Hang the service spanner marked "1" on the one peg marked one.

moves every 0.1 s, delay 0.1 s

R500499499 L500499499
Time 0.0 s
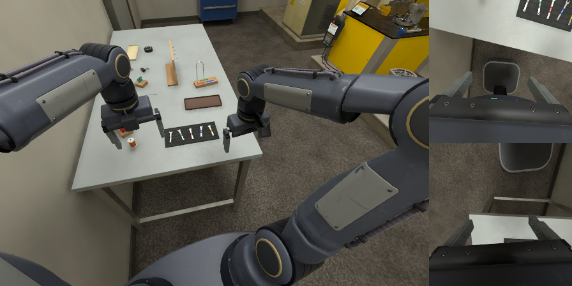C552 R519624344500600500406500465110e559536284 L443608336500600500594500535110e424537261

B500499501
B498495505
B497490510
B495484516
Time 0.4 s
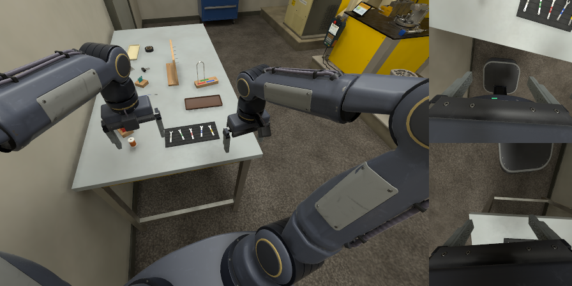C552 R519624344500600500406500465110e559536283 L443608336500600500594500535110e424537261

B494479521
B492474526
B491469531
B490464535
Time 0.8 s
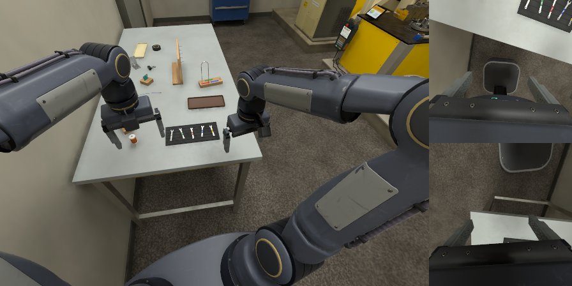C552 R519624344500600500406500465110e558536283 L443608336500600500594500535110e423537262

B489460539
B488456544
B487451549
B486446554
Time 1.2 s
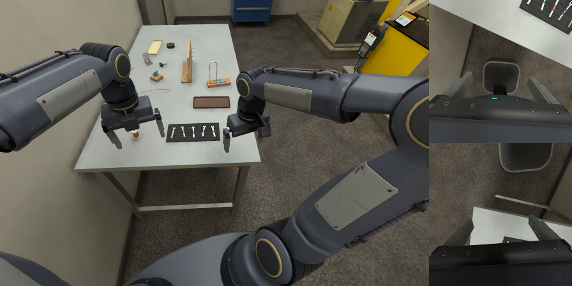C552 R519624344500600500406500465110e557536283 L443608336500600500594500535110e422537262

B485442556
B484439560
B484436563
L500500499 B484434566
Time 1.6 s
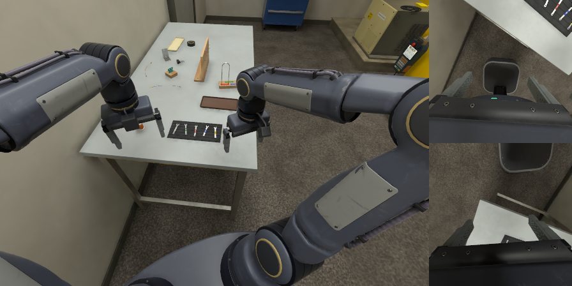C552 R519624344500600500406500465110e556536282 L443608336500600500594500535110e421537263

B483431568
B482430569
B481425573
B482425574
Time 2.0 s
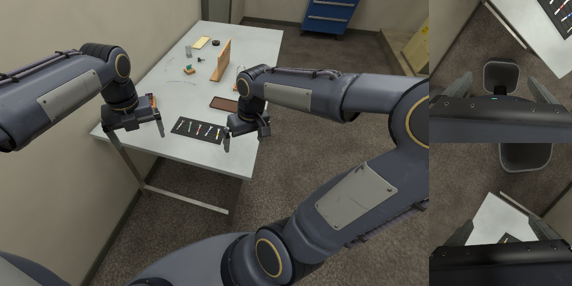C552 R519624345500600500406500465110e556536282 L443608336500600500594500535110e421537263

B482424575
B481422577
B481422576
B482424575
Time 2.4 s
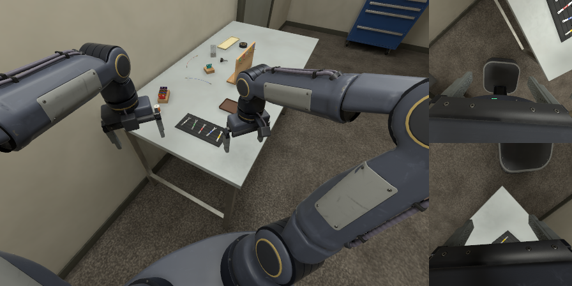C552 R519624345500600499406500465110e556536282 L443608336500600500594500535110e420537263

B482424574
B482425574
B481424575
B482427572
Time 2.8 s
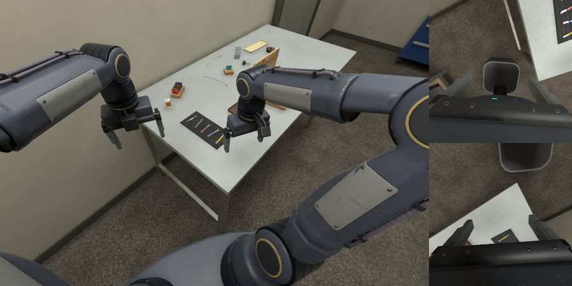C552 R519624345500600500406500465110e556536282 L443608336500600500594500535110e420537263

B482428571
B483431568
B484435564
B484438561
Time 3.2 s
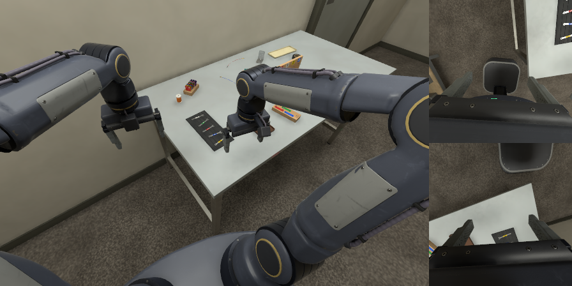C552 R518624345500600499406500465110e556536283 L442608336500600500594500535110e420537263

B484439560
B485443556
B486447553
B488453547
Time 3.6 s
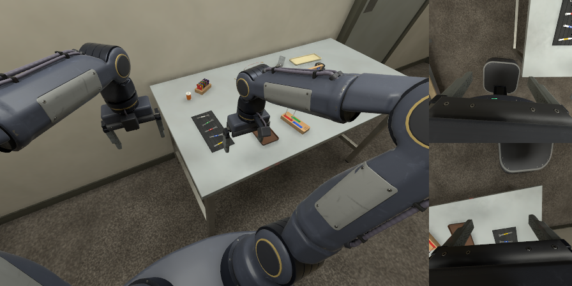C552 R518624345500600500406500465110e556536283 L442608336500600500594500535110e421537262

B488456544
B489460540
B490466533
B492470529
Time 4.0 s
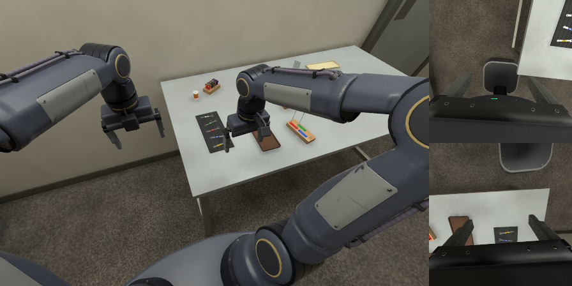C552 R518624344500600499406500465110e557536283 L443608336500600500594500535110e422537262

B493476524
B494481519
B495486515
B497491509
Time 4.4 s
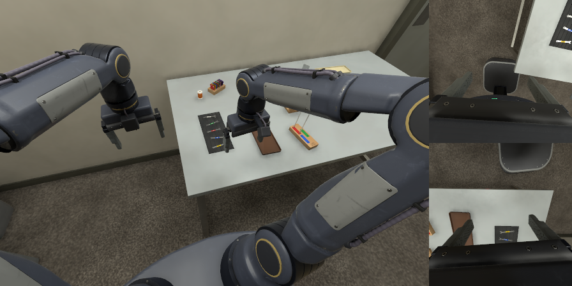C552 R519624344500600499406500465110e558536284 L443608336500600500594500535110e423537261

hold
hold
hold
hold
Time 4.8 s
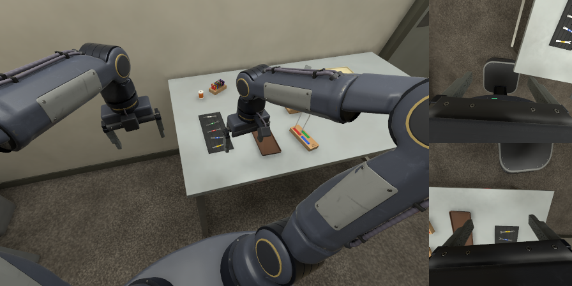C552 R519624344500600499406500465110e559536284 L443608336500600500594500535110e424537261

hold
R498501504500503500500
R495503510500508500494
R492505519500514500500
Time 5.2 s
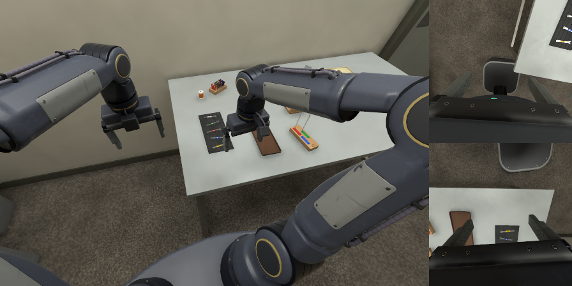C552 R518625346500600499405500468110e558536285 L443608336500600500594500535110e424537261

R489507526500519500479
R486510533500524500500
R484513537501527500479
R483514541501530500500
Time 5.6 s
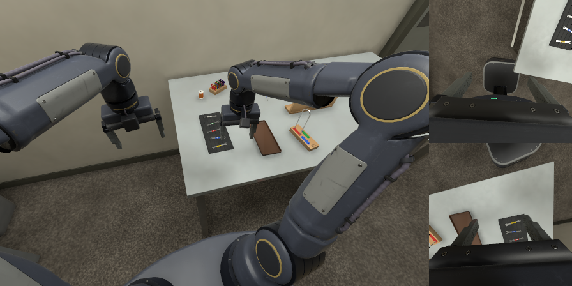C552 R513628358500600499400500497082e553538295 L443608336500600500594500535110e424537261

R483514540501530500474
R484515539501529500500
R483517539501529500478
R484518538501529500500
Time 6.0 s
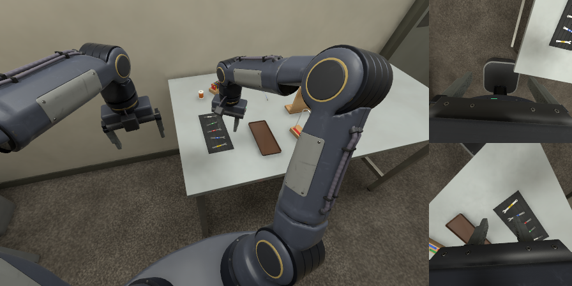C552 R507635374500600499407500538043e544543311 L443608336500600500594500535110e424537261

R484519538501530500491
R485521537501530500500
R485524536501530500500
R486526533501528500500
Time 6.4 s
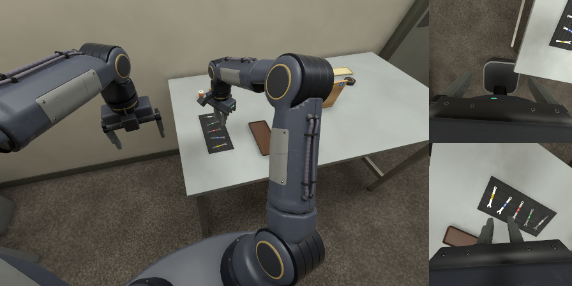C552 R500643390500600499432501573026e533552324 L443608336500600500594500535110e424537261

R488526527501526501500
R492526520501522501500
R495523513501518500500
R498516506500512500500
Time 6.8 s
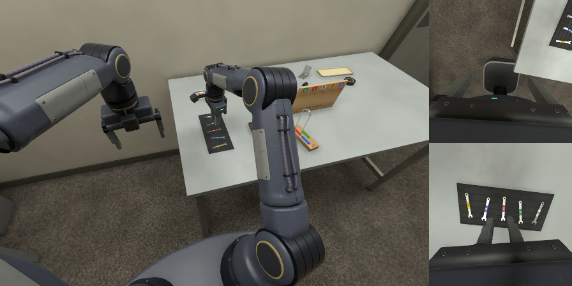C552 R496655401500600500461500592026e524563333 L443608336500600500594500535110e424537260

R499510501500508500500
R501505499
R500501499
hold
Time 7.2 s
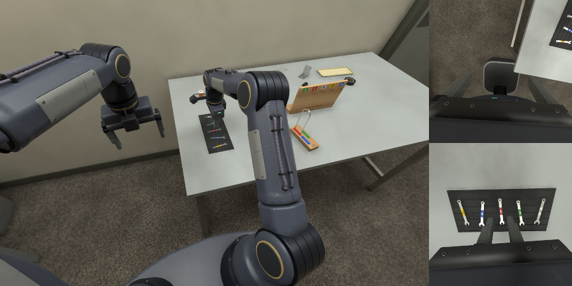C552 R496659402500600500470501595026e522567336 L443608336500600500594500535110e424537260

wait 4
R500498498
hold
hold
hold
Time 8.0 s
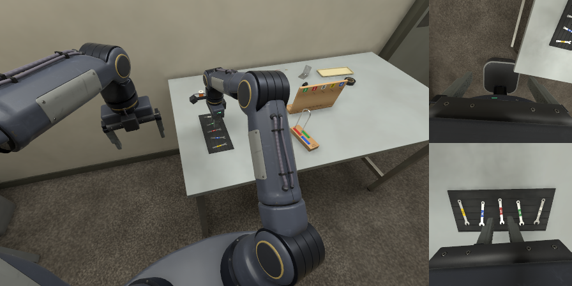C552 R496658402500600500470500595026e522566336 L443608336500600500594500535110e424537261

R500505499500500500491
R499511499
R499518499
R499521499501500500500
R499520499
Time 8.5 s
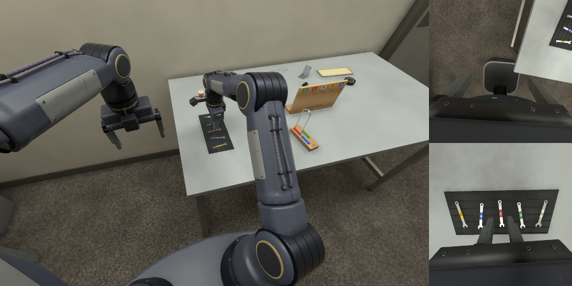C552 R495662402500600499470501595020e521568337 L443608336500600500594500535110e424537261

R499516499
R500510499
R500507499
hold
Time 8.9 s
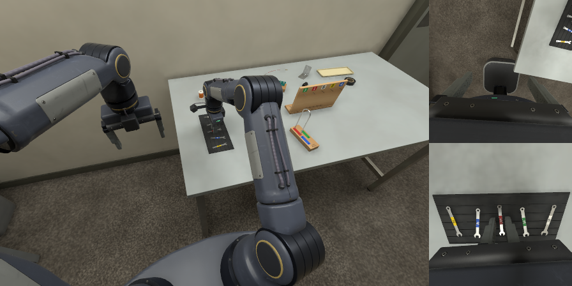C552 R495670402500600500470500595017e520571338 L443608336500600500594500535110e424537260

hold
R500501499500500500482
hold
hold
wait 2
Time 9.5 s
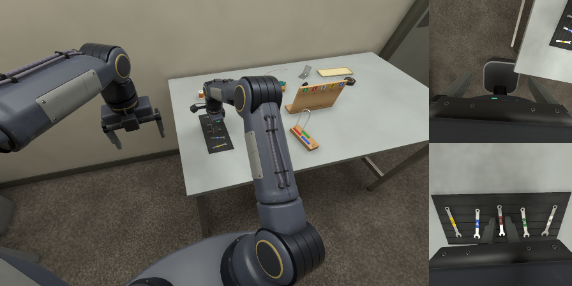C552 R495670402500600500470500595017e520572339 L443608336500600500594500535110e424537261

hold
hold
hold
R500494500
R502486500500501501500
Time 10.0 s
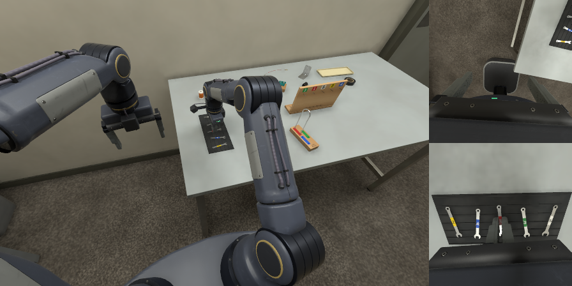C552 R495670402500600500470500595005e520572339 L443608336500600500594500535110e424537261

R506472502499504504500
R511463503498508507500
R520456506498513511500
R529456508498516514500
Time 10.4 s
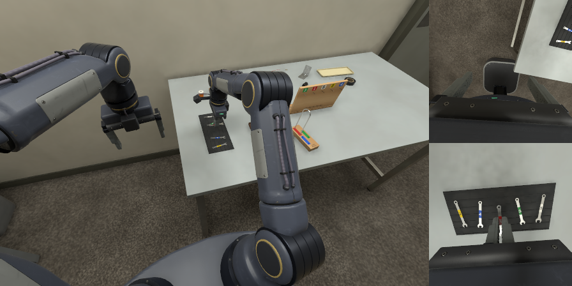C552 R498658403493600499478500597005e524568337 L443608336500600500594500535110e424537260

R536459509498517515500
R540463510498518516500
R543467509500518516500
R545470509501518516500
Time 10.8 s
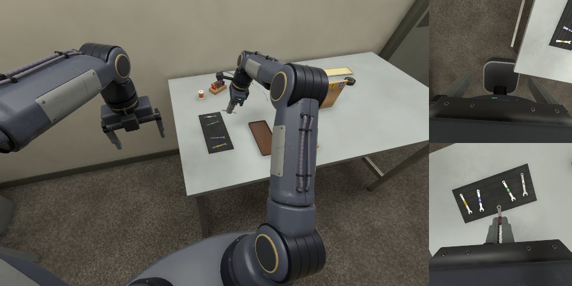C552 R513643407472596501503500600005e539562333 L443608336500600500594500535110e424537261

R548472507502518516500
R549475506503518515500
R551477506505518515500
R551479505505518515500
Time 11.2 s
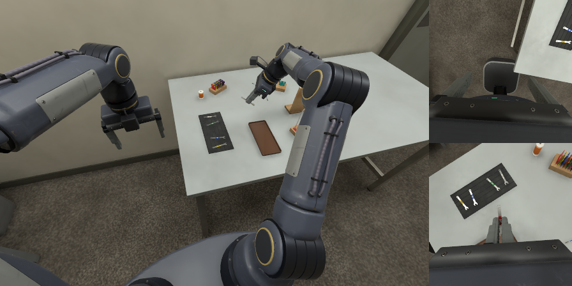C552 R533631411453587514528500596005e554559328 L443608336500600500594500535110e424537261

R553481504506518515500
R554482503507518514500
R554485502508518514500e530501482
R554487501509518513500
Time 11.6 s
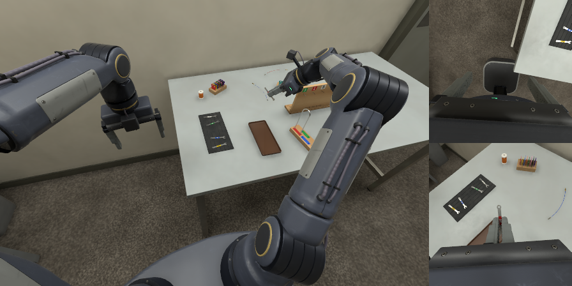C552 R555624413443574535552500586005e566558321 L443608336500600500594500535110e424537261

R557489500510518512500
R558491500511518512500
R558496500512518511500
R558501500512518511500
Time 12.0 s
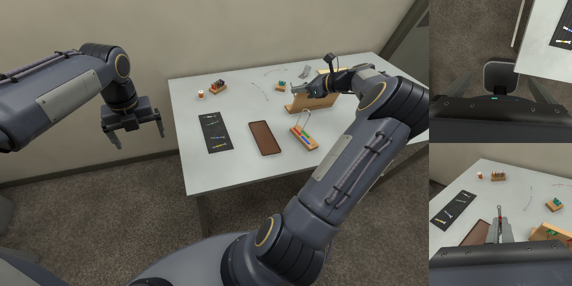C552 R579620413443557559572500569005e577559314 L443608336500600500594500535110e424537261

R557506500513518510500
R555512502513518509500
R550522506514519507500
R544532510514519507500
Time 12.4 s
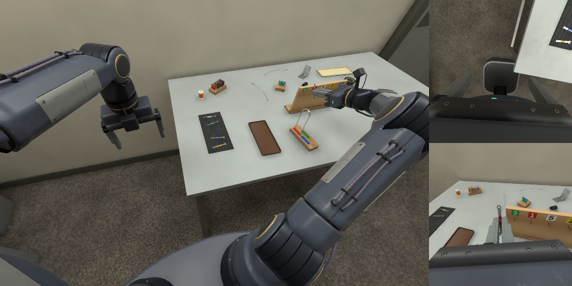C552 R602624414454537581587500549005e586565310 L443608336500600500594500535110e423537261

R531538514514517506500
R519538516513515504500
R508533516509511503500
R502529514506507502500
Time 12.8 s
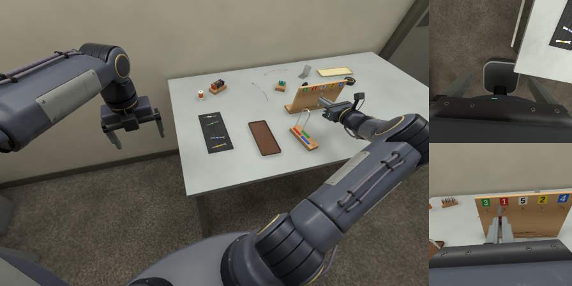C552 R614640420473518594596500528005e596579311 L442608336500600500594500535110e423537261

R498519510
R497513507501501500500
R498505503
hold
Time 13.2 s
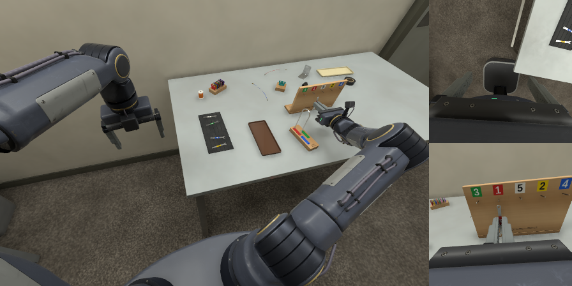C552 R614648425476515596597500524005e599589314 L442608336500600500594500535110e423537261

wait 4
R498498499
hold
hold
hold
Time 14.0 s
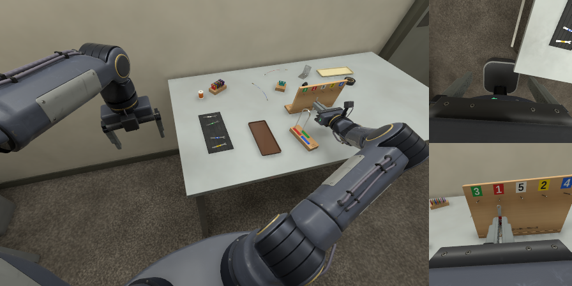C552 R613648425476515596597500524005e599589315 L442608336500600500594500535110e423537261

R499498502
R499496505
R498496508
R498497509
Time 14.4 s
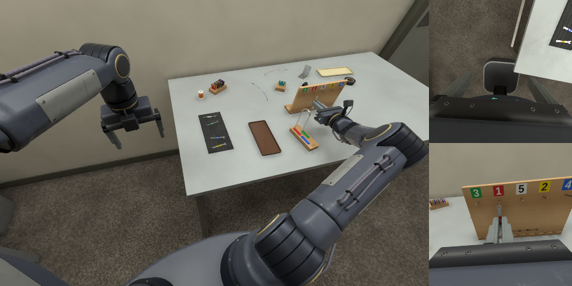C552 R613647426476515596597500524005e598589315 L442608336500600500594500535110e423537261

R497498507
R498499504
hold
hold
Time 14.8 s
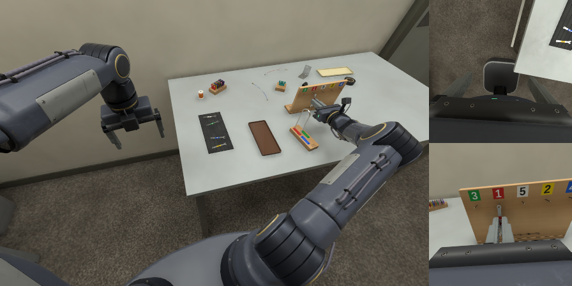C552 R613647429476515596597500524005e597591317 L442608336500600500594500535110e423537261

R500498499
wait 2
R499498499
R499498500
R498498502
R498499504
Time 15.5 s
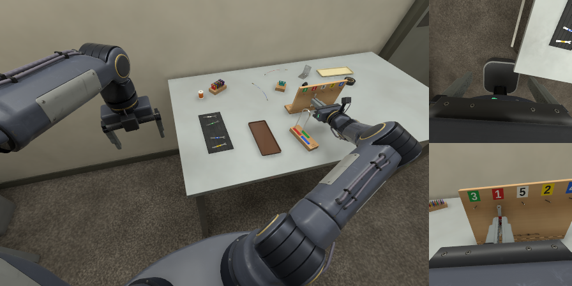C552 R613647430476515596597500524005e597591318 L442608336500600500594500535110e423537261

R497500506
R497500507
R497500507
R498500505
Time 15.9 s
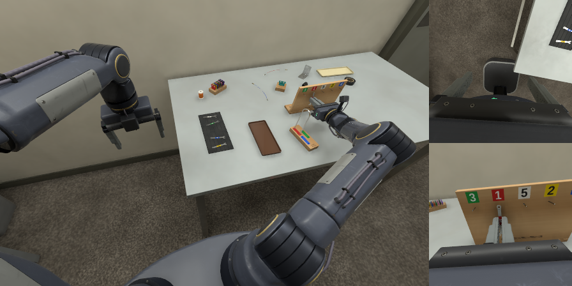C552 R612647433476515596597500524005e597592319 L442608336500600500594500535110e423537261

hold
hold
hold
R500498499500501500517
hold
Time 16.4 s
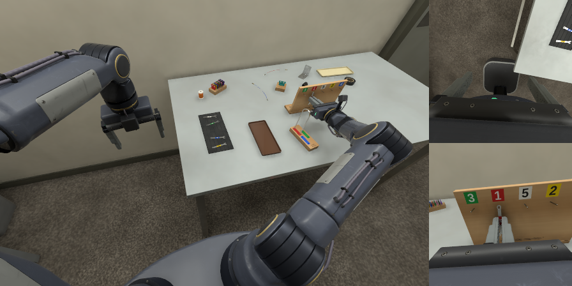C552 R612648434476515596597500524005e596593320 L442608336500600500594500535110e423537261

hold
hold
hold
hold
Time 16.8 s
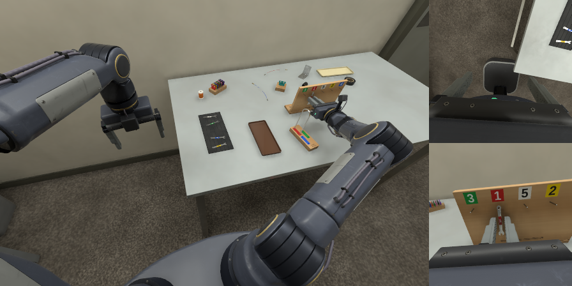C552 R612647434477515596597500523022e596593320 L442608336500600500594500535110e423537261

hold
hold
R500498496501500500523
R501497493
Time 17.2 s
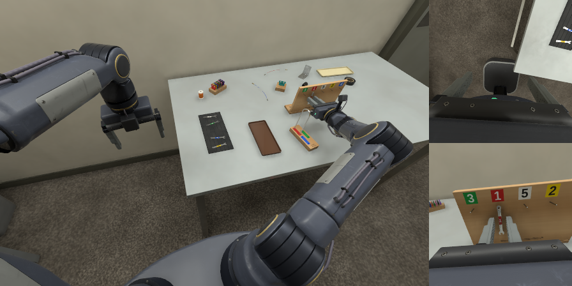C552 R612647434477515596597500523029e596593320 L442608336500600500594500535110e423537261

R503496486500500500536
R504494477
R506492469500499500540
R508488463500499500538
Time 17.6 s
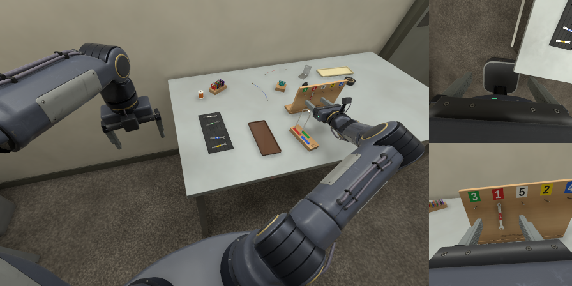C552 R613646427477515596597500523078e598590317 L442608336500600500594500535110e423537261

R509487463
R507487466
R505489473
R503492483
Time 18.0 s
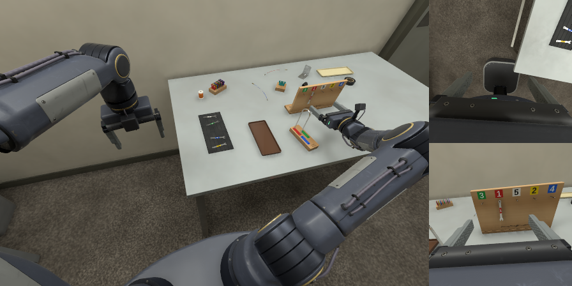C552 R617642413477515596597500523110e600581308 L442608336500600500594500535110e423537261

R502495490
hold
hold
hold
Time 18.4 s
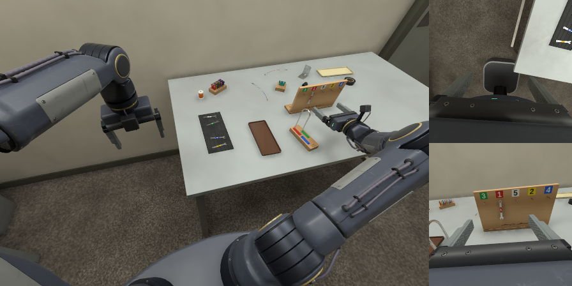C552 R617640410477515596597500524110e600578305 L442608336500600500594500535110e423537261

hold
hold
hold
hold
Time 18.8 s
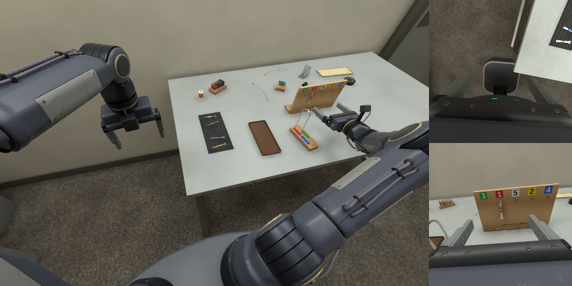C552 R617640410476515596597500524110e600578305 L442608336500600500594500535110e423537261

hold
hold
hold
hold
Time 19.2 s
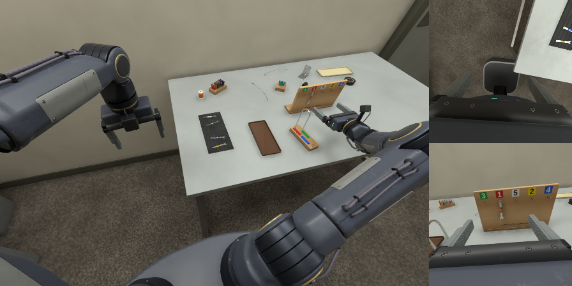C552 R617640410476515596597500524110e600578305 L442608336500600500594500535110e423537261

done
